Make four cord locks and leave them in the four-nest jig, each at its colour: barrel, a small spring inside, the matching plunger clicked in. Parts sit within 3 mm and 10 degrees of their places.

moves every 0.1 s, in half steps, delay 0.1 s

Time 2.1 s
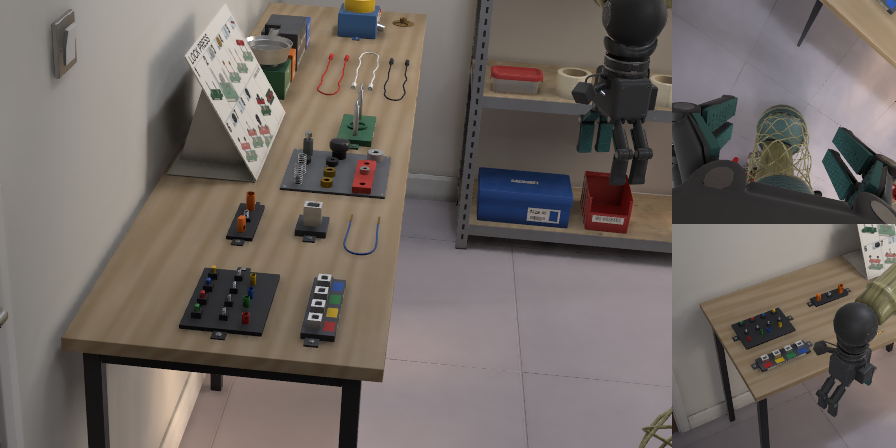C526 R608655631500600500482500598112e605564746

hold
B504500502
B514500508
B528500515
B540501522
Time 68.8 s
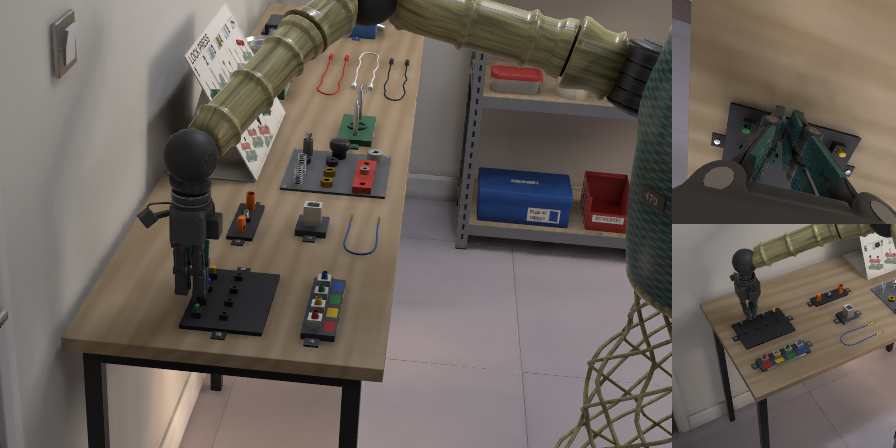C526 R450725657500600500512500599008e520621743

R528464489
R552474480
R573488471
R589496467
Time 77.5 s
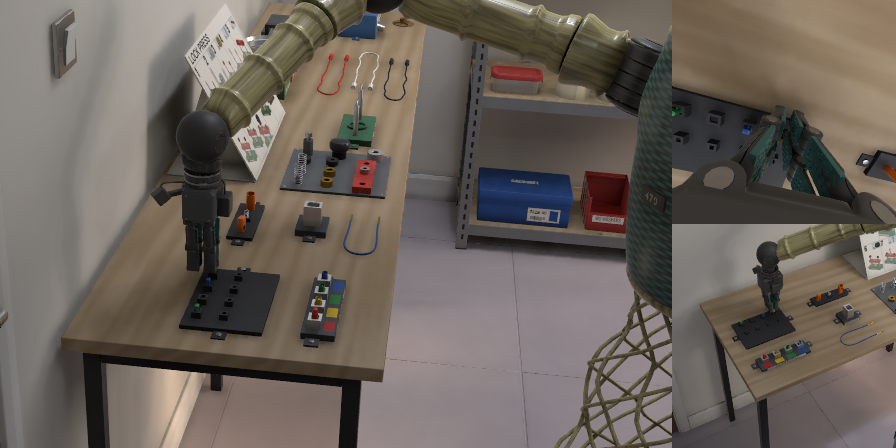C526 R453726679500600500512500599008e526621762

hold
R500498500500500500497
hold
R501500498
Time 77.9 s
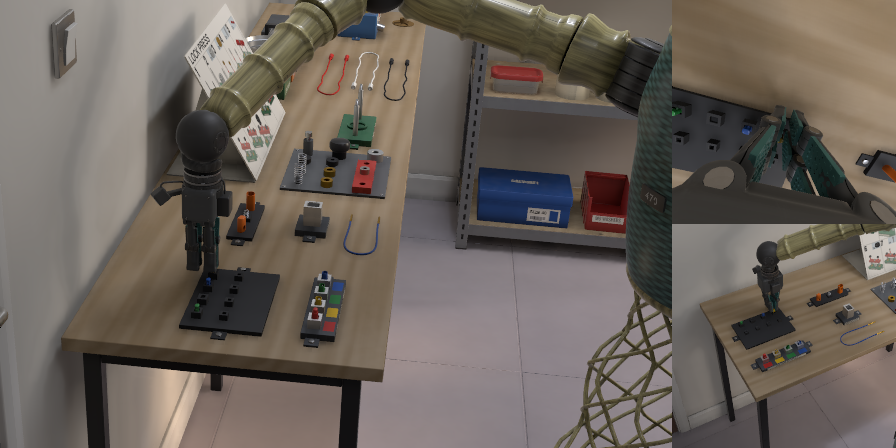C526 R453726679500600500512500599008e526621762

hold
R501498498
R501488498
R502476499
R512468493
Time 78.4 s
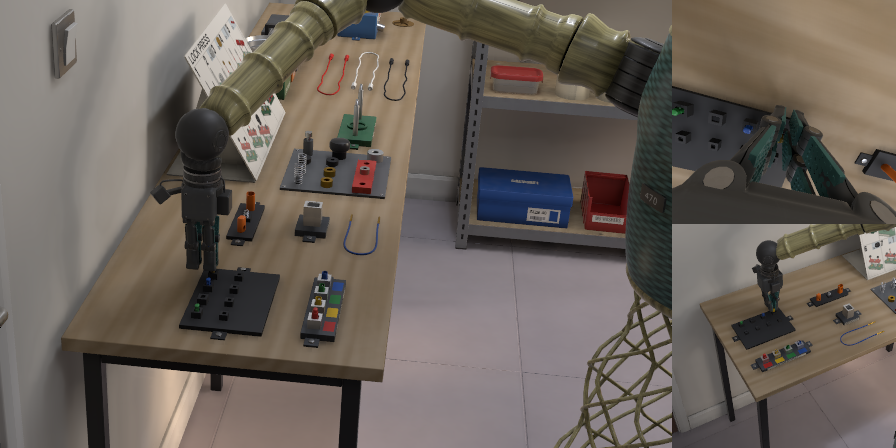C526 R452725679500600500512500599008e526620762

R523466486
R541474474
R556484464
R569494456
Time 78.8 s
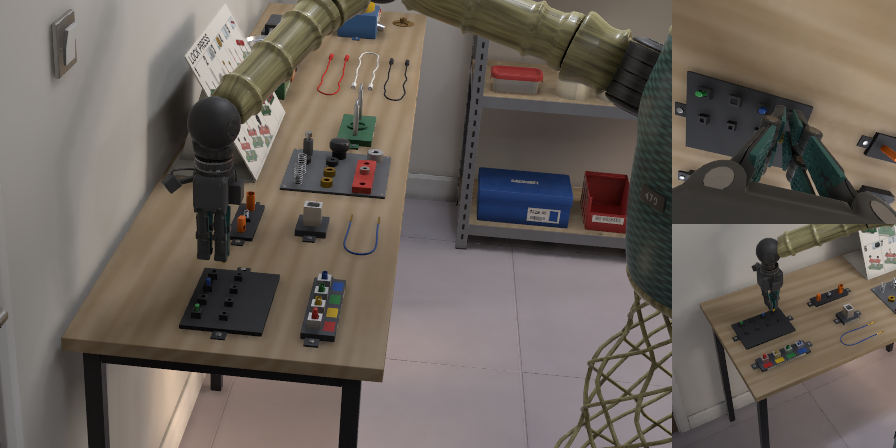C526 R459719675500600500512500599008e527616763

R574496453
R579498452
R579500450
R577500450
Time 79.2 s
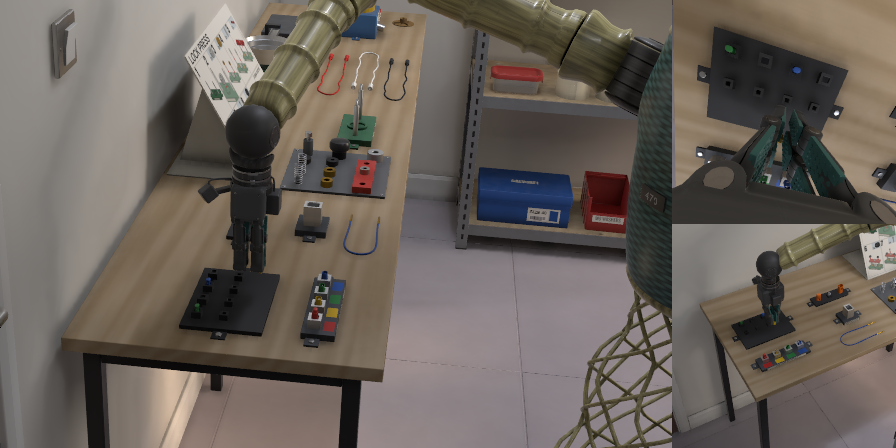C526 R476718665500600500512500599008e528612762

R575498451
R569496457e500478479
R561494463
R543492473
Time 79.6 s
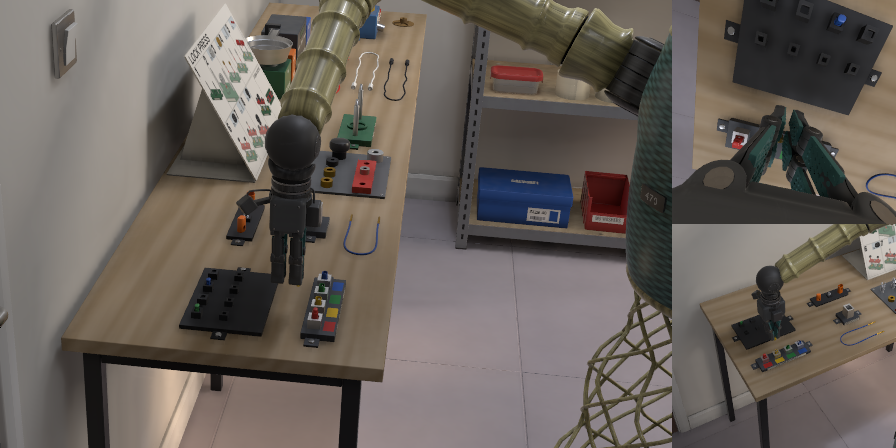C526 R492717655500600500512500599008e528608758

R526496483
R510502493
R502506499
R500506500
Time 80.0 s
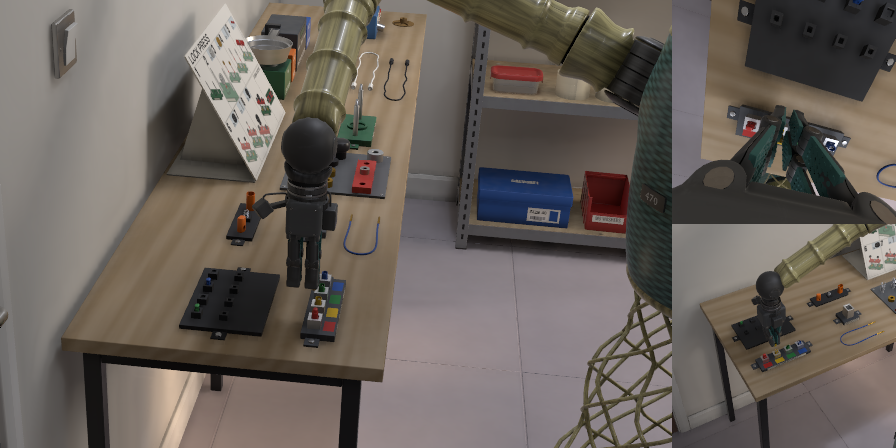C526 R497717652500600500512500599008e528606755

hold
hold
R501500498
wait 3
R506502500
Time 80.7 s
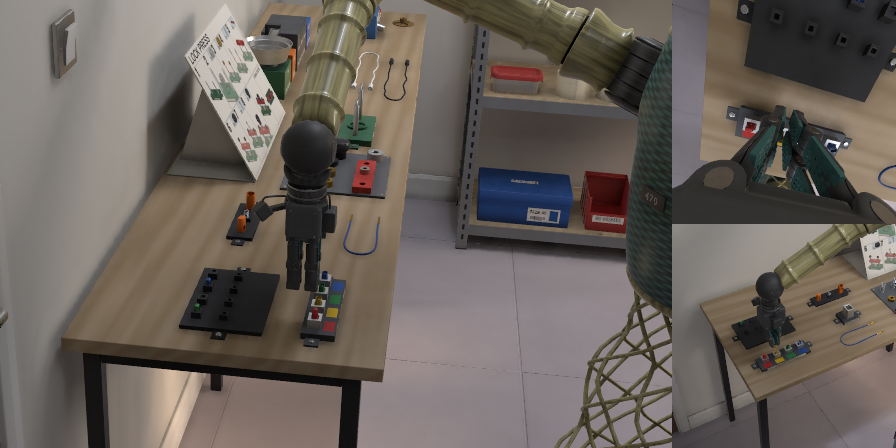C526 R497718652500600500512500599008e527606755

R513506500
R511508499
R507508498
R504508499
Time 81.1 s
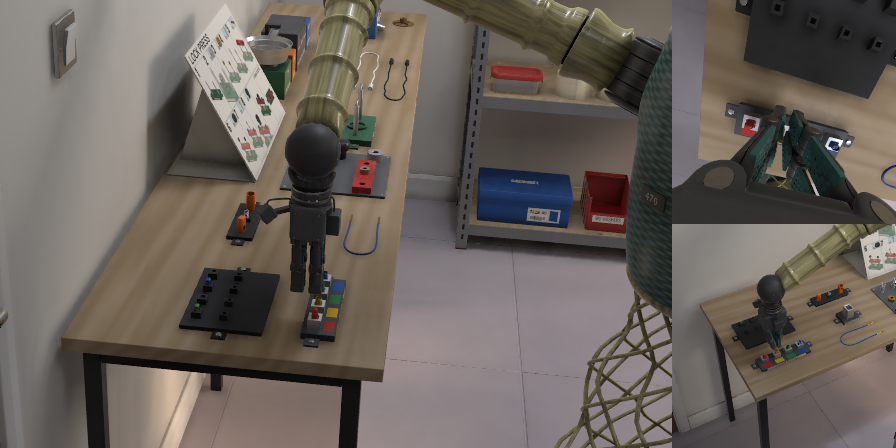C526 R498719652500600500512500599008e527607755

R502510501
R500510500
R501510498
R501508498
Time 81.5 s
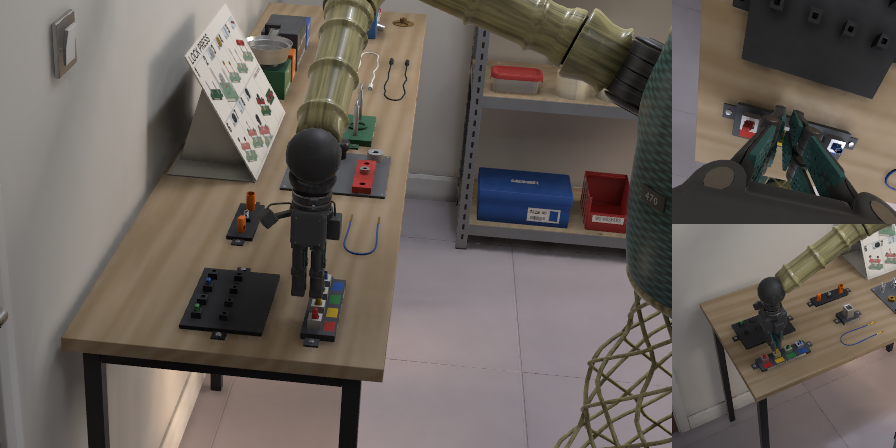C526 R499721652500600500512500599008e527608754

hold
hold
hold
hold
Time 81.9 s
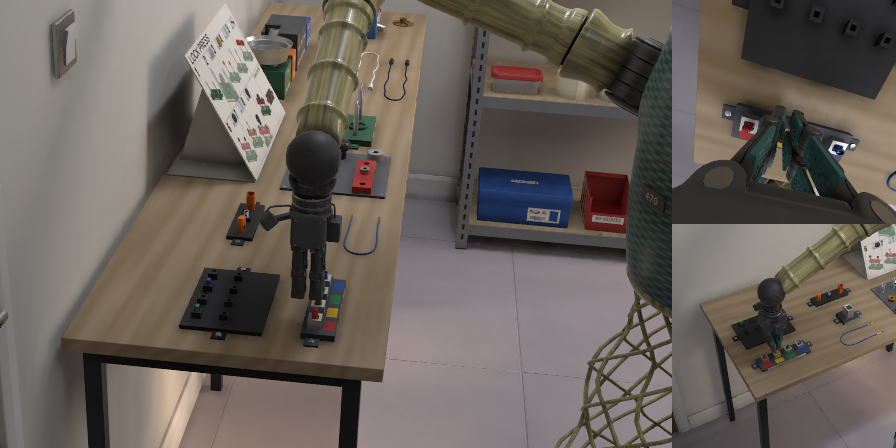C526 R499722652500600500512500599008e527608754

hold
R500508500
R500514500
R500518500
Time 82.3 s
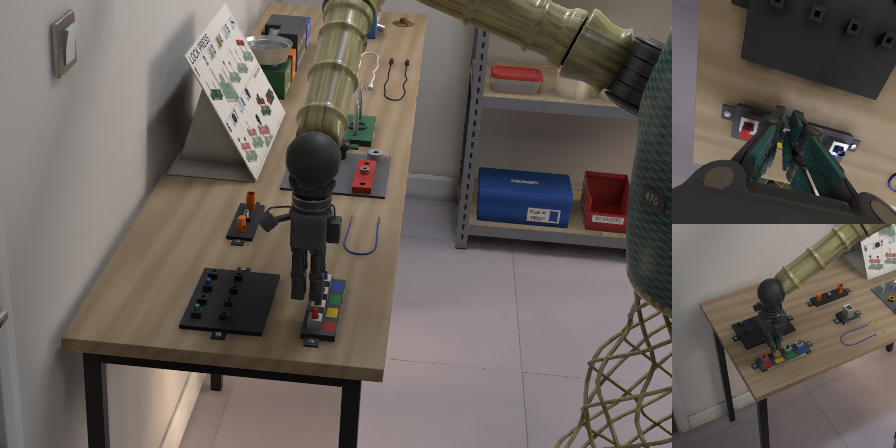C526 R499722652500600500512500599008e527608754

R500524500
R502524501
hold
hold
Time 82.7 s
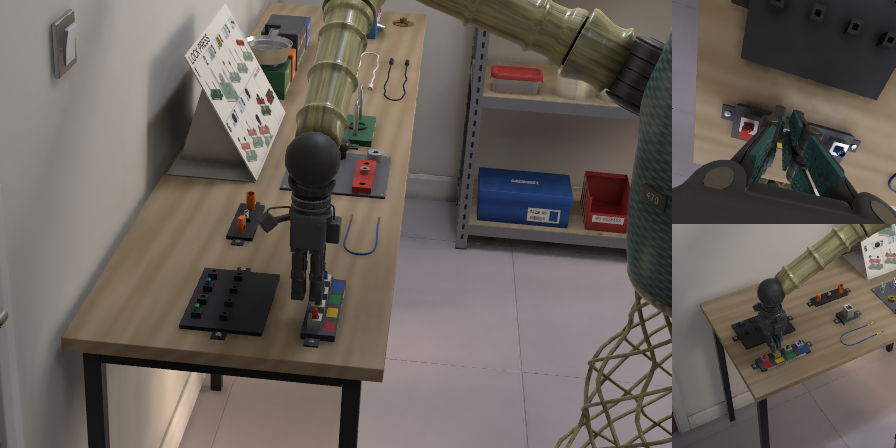C526 R499723652501600500512500599008e526609754

R502512501
R502502501499500502512
R500500500
hold
